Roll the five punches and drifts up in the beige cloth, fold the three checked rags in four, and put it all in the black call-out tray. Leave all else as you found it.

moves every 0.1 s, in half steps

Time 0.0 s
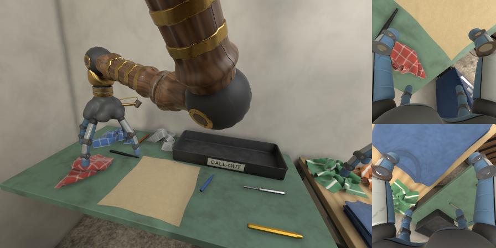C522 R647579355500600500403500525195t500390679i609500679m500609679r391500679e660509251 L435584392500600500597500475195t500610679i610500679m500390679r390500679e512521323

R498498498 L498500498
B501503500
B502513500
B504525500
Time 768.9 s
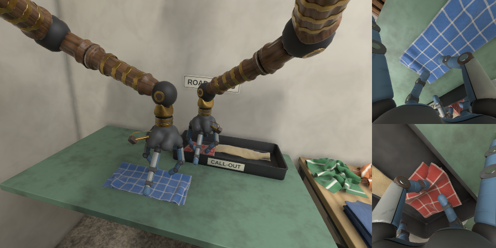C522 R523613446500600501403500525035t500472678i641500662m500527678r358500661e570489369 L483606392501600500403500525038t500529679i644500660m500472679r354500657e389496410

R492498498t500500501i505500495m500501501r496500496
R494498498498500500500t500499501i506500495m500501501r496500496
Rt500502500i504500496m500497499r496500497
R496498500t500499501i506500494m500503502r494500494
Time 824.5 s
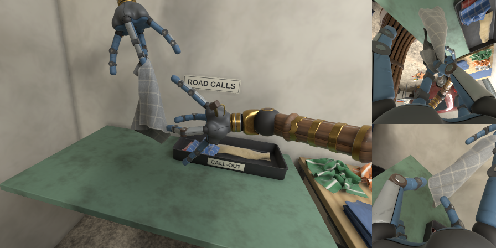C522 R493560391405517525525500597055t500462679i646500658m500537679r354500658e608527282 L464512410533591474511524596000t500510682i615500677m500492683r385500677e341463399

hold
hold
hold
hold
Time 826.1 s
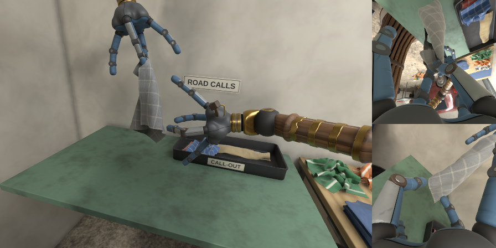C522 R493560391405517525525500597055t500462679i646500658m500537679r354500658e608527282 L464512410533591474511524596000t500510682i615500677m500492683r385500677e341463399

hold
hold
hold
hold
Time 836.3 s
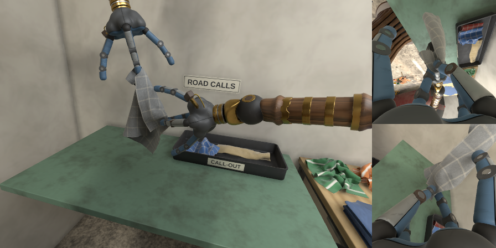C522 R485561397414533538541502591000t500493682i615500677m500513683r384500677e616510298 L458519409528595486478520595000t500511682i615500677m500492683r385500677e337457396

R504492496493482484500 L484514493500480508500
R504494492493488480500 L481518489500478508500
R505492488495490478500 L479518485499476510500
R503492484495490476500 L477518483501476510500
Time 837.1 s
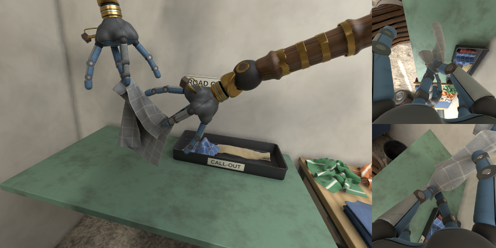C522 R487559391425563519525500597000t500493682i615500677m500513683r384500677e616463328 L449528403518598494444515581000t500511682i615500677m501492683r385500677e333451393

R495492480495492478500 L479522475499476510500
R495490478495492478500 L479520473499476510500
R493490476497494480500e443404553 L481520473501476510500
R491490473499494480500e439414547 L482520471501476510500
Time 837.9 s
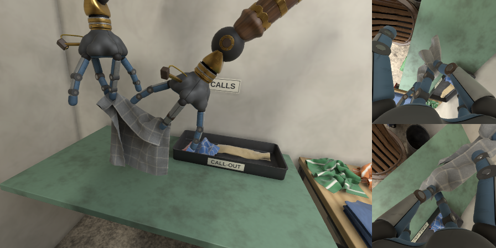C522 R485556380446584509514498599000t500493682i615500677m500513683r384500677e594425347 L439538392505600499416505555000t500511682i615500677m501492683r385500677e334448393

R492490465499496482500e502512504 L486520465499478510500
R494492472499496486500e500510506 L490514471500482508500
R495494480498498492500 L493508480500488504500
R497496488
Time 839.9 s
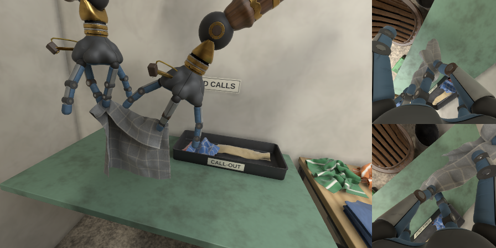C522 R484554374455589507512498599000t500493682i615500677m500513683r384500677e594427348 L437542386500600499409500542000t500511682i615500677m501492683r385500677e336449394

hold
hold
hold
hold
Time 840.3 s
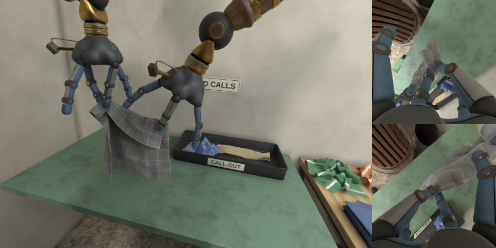C522 R484554374455589507512498599000t500493682i615500677m500513683r384500677e594427348 L437542386500600499409500542000t500511682i615500677m501492683r385500677e336449394

hold
hold
hold
hold
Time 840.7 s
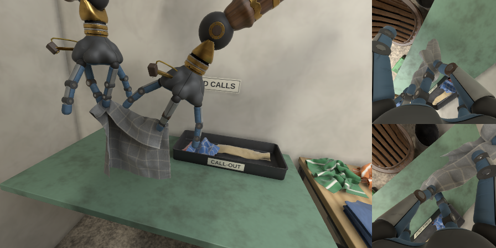C522 R484554374455589507512498599000t500493682i615500677m500513683r384500677e594427348 L437542386500600499409500542000t500511682i615500677m501492683r385500677e336449394

hold
hold
hold
hold
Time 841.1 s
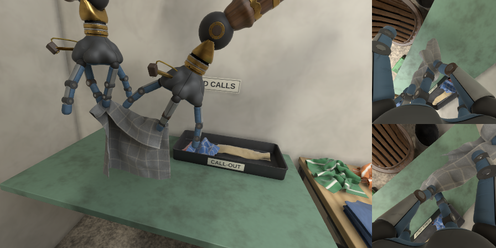C522 R484554374455589507512498599000t500493682i615500677m500513683r384500677e594427348 L437542386500600499409500542000t500511682i615500677m501492683r385500677e336449394

hold
hold
hold
hold
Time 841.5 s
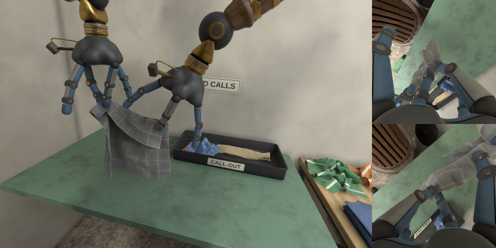C522 R484554374455589507512498599000t500493682i615500677m500513683r384500677e594427348 L437542386500600499409500542000t500511682i615500677m501492683r385500677e336449394

hold
R494496498500500498500e498508506 L494506498
R486494497500500496500e497518510 L486514497
R478492497500500492500e495526516 L478522499502498500500
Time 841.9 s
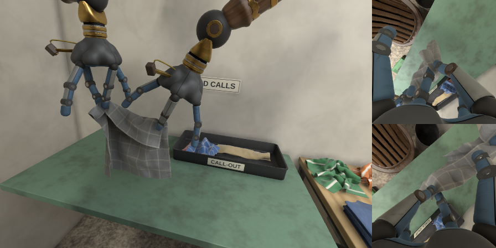C522 R482554374456590507512498599000t500493682i615500677m500513683r384500677e594429349 L435544386500600499409500542000t500511682i615500677m501492683r385500677e334450393

R474490499499500490500e491530522 L474530501
R476492499499500488500e482522527 L474538501
R482496499499500488500e476512527 L482542499
R500502500499500490500e485504515 L498542500502498500500
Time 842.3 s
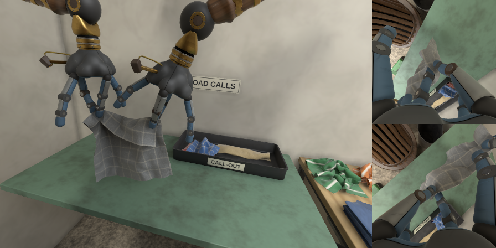C522 R478552374464593506512498599000t500493682i615500677m500513683r384500677e591433354 L430552386500600500409500542000t500511682i615500677m501492683r385500677e330454391

R514508501498502492500 L514538499502496500500
R530516502498504494500 L530528500
R538524502 L540522502500498502500
R540530504498502498500 L538522506500496502500
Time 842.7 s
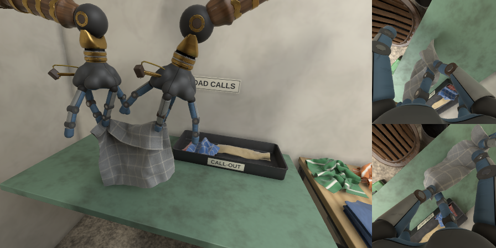C522 R483556375469595506513499599000t500493682i615500677m500513683r384500677e592434353 L435559387500600500408500540000t500511682i615500677m501492683r385500677e336461395

R534532508498502498500e508514496 L533524510
R525534513500504498500e502516502 L527528516502496498500
R521534519500506496500 L521530521502496498500
R517534523 L517530525500496500500
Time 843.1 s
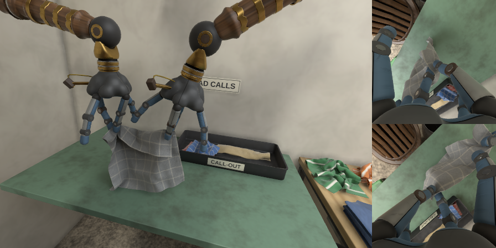C522 R489564378471595505516499599000t500493682i615500677m500513683r384500677e593438353 L442566391500600500407500537000t500511682i615500677m501492683r385500677e342467399

R517534525500504498500 L516528529500496500500e521518511
R515534525 L518528529e521514511
R515534525502502498500 L516528531502496500500
R515534527502504498500 L514528531
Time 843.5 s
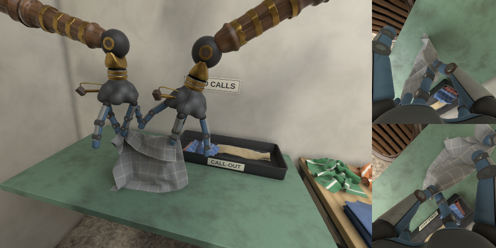C522 R492571384471596506518500598000t500493682i615500677m500513683r384500677e593444355 L445572397500600500406500535000t500511682i615500677m501492683r385500677e346470402

R513532527500504498500 L514528531
R513530527500504498500e487522513 L512526533500496498500
R510530529e487522513 L512526535
R510528531502504498500e493522510 L510526535502498500500
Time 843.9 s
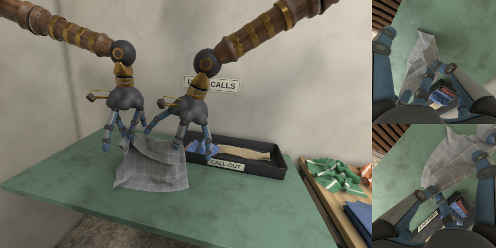C522 R495579392473596506521499598000t500493682i615500677m500513683r384500677e592449357 L448579406500600500405500532000t500511682i615500677m501492683r385500677e350475403

R510528529e489526511 L510526535502498500500
R508526529500504498500e487524513 L512524535
R508524531500506500500e491524510 L512524537
R508524531500506500500e491522510 L510522537
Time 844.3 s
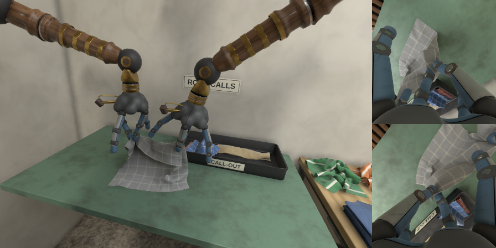C522 R497585399474596507524499597000t500493682i615500677m500513683r384500677e590454359 L450585415500600500405500531000t500511682i615500677m501492683r385500677e353478404

R508524529 L510522537
R508522531502504498500 L510522539
R508522531502506498500 L510522537
R506522530 L510520539
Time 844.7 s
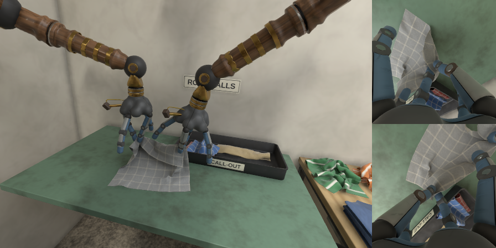C522 R499591406475596508528499596000t500493682i615500677m500513683r384500677e589458360 L453591424500600500405500531000t500511682i615500677m501492683r385500677e357482405

R508520531500504500500 L512520539e528510510
R508518531500506500500 L512520539
R506518528e485516511 L510518537
R505514522500502498500e485512511 L508514529
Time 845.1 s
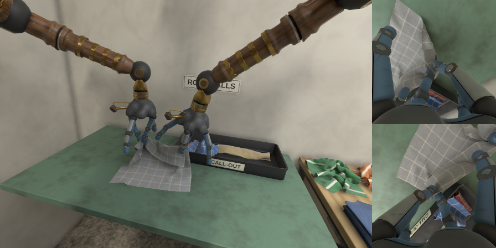C522 R501596413475596508530500595000t500493682i615500677m500513683r384500677e586463362 L455595433500600500405500531000t500511682i615500677m501492683r385500677e362484407

R503508514500502498500 L505508520
R502502506 L502502508
hold
hold
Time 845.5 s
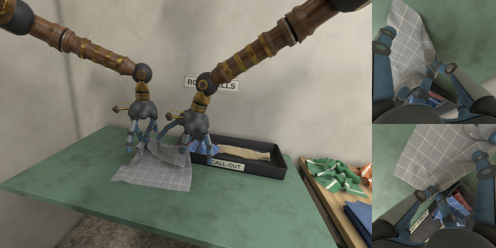C522 R501597416476597508531500595000t500493682i615500677m500513683r384500677e585464363 L456597436500600500405500531000t500511682i615500677m501492683r385500677e364485407

hold
hold
R500506500 L502506500
R500512502500502498500 L502514504
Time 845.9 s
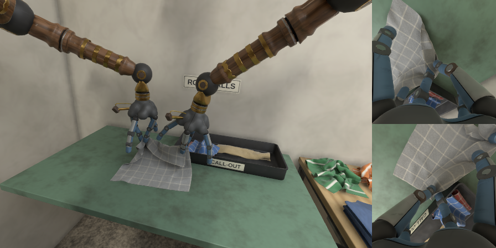C522 R501597416476597508531499595000t500493682i615500677m500513683r384500677e585464363 L456597436500600500405500531000t500511682i615500677m501492683r385500677e364485407

R502518504498502494500 L502522506
R502524506498500492500e488534507 L502528508
R500526508498500494500e490550503 L502532508
R502526508498500494500e484540507 L504530508
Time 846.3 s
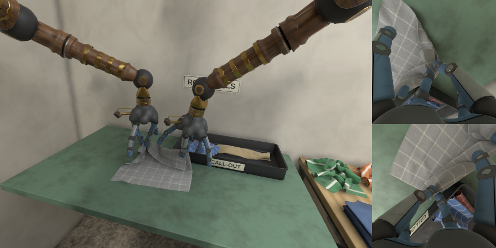C522 R502603418481598507532500595000t500493682i615500677m500513683r384500677e583470364 L456604438500600500405500531000t500511682i615500677m501492683r385500677e366489407

R502520506498500494500e481526509 L504524506
R500514502e483520509 L502518502
R500504500 L500506500
R500500498
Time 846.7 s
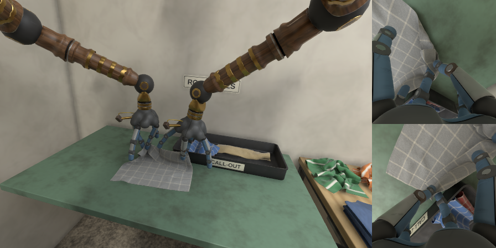C522 R502606419483598506532500595000t500493682i615500677m500513683r384500677e581473365 L457608439500600500405500531000t500511682i615500677m501492683r385500677e368491407

hold
L500498498500502500500
hold
L500498498500500500500
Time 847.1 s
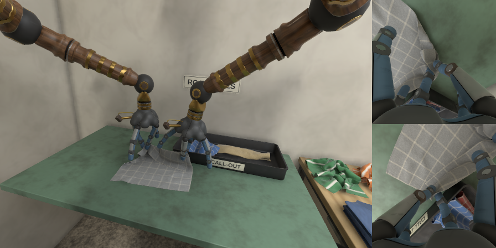C522 R502606419483598506532500595000t500493682i615500677m500513683r384500677e581473365 L456608439500600500405500532000t500511682i615500677m501492683r385500677e368491407

hold
hold
hold
R500496498
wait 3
Rt500513493i503500499m500479488r497500498 Lt500485491i503500499m499520490r497500499
Rt500499497i515500492m500494493r486500492 Lt500499496i514500493m499504496r486500493
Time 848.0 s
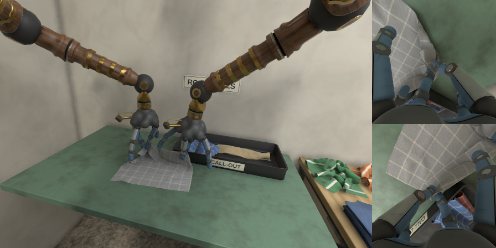C522 R502606419483598506532500595000t500493682i616500677m500513683r384500677e581473365 L456608439500600500405500532000t500511682i616500677m501492683r384500677e368491407

Rt500484498i521500488m500511496r476500485 Lt500513497i523500486m499486497r474500484
Rt500479499i521500487m500516496 Lt500517497i522500486m499481498r478500486
Rt500478500i517500487m500519498r485500490 Lt500519498i516500489m499470499r484500489
Rt500489499i512500490m500512500r491500493 Lt500509499i510500492m500483499r490500492
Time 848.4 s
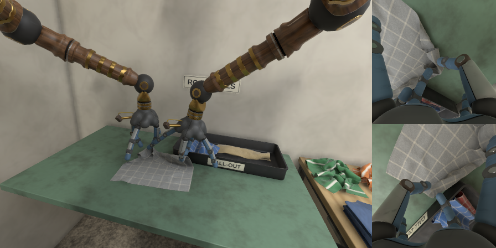C522 R502606419483598506532500595024t500477680i637500665m500521678r363500664e581473365 L456608439500600500405500532022t500524679i637500664m500482679r361500664e368491407

Rt500497499i506500495m500505501r493500494 Li507500494m500492499
Ri506501495m500501501 Lt500499501m501499499
Ri504501496r497500498 Lm501500500
hold
